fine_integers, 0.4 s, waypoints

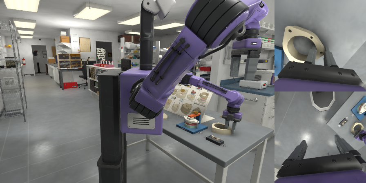R 405 -127 407, 0 0 -100, 0 100 0, 94. L 569 234 24, 0 0 -100, 79 -61 0, 28. Base. Camera 93 -745 471, -11 97 -22, 99 11 1
40467,-12713,40676,-1,-31414,-1,9400,56949,23419,2375,-28209,-13810,12,2791,0,0,0

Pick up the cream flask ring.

40465,-12720,40676,2,-31416,-4,9400,56965,23412,4480,-28211,-13809,10,0,19,0,-1
